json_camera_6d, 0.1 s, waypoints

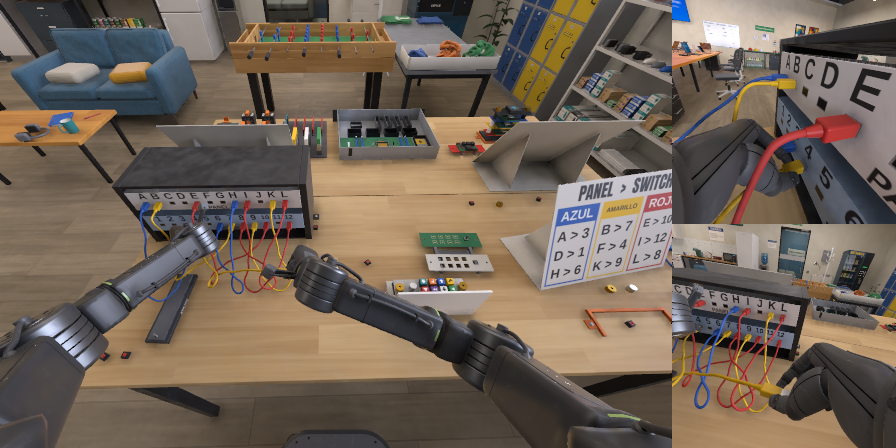R -108 105 599, -52 49 69, 17 -74 65, 3, tips 14 28 104, 13 49 105, 6 38 53, -9 36 47, -18 35 42. L -420 16 786, -3 -7 100, 100 -3 3, 4, tips 13 -27 105, 13 -51 106, 6 -36 60, -8 -34 53, -18 -33 48. Base. Head 0 48. Camera 689, 0 -67 -75
{"right": {"position": [-0.108, 0.105, 0.599], "rotation": [-0.835, -0.463, -0.298, 0.174, -0.736, 0.654], "gripper": 0.003, "thumb": [0.014, 0.028, 0.104], "index": [0.013, 0.049, 0.105], "middle": [0.006, 0.038, 0.053], "ring": [-0.009, 0.036, 0.047], "little": [-0.018, 0.035, 0.042]}, "left": {"position": [-0.420, 0.016, 0.786], "rotation": [-0.032, -0.997, -0.069, 0.999, -0.034, 0.031], "gripper": 0.004, "thumb": [0.013, -0.027, 0.105], "index": [0.013, -0.051, 0.106], "middle": [0.006, -0.036, 0.060], "ring": [-0.008, -0.034, 0.053], "little": [-0.018, -0.033, 0.048]}, "base": [0.000, 0.000, 0.000], "head": [-0.001, 0.839]}

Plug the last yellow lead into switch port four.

{"right": {"position": [-0.108, 0.105, 0.598], "rotation": [-0.834, -0.463, -0.299, 0.174, -0.736, 0.654], "gripper": 0.000, "thumb": [0.014, 0.043, 0.098], "index": [0.016, 0.033, 0.099], "middle": [0.006, 0.038, 0.053], "ring": [-0.008, 0.034, 0.047], "little": [-0.018, 0.034, 0.043]}, "left": {"position": [-0.420, 0.022, 0.783], "rotation": [-0.009, -0.995, -0.103, 1.000, -0.010, 0.006], "gripper": 0.002, "thumb": [0.013, -0.028, 0.104], "index": [0.013, -0.049, 0.105], "middle": [0.005, -0.037, 0.060], "ring": [-0.008, -0.034, 0.054], "little": [-0.018, -0.033, 0.049]}, "base": [0.000, 0.000, -0.001], "head": [-0.001, 0.839]}
